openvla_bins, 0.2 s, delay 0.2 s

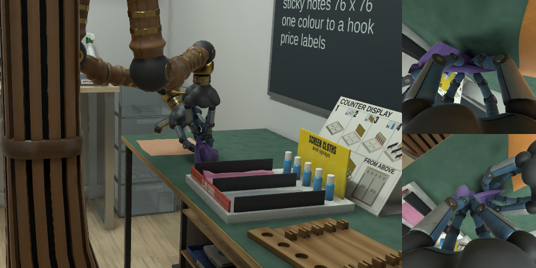R -4 2 1906, -3 95 31, 76 -18 62, 0, tips 0 -9 181, 8 1 183, -2 10 183, -13 3 181. L 6 46 2006, 51 82 -27, -51 53 67, 40, tips 0 30 179, 29 0 178, 0 -30 179, -30 0 179. Base. Camera 548, 4 -97 -23

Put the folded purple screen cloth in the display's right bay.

128 128 128 128 128 128 0 128 128 128 128 128 128 128 128 128 128 128 128 128 128 128 128 128 128 50 128 126 127 126 128 128 128 130 128 130 128 128 128 128 128
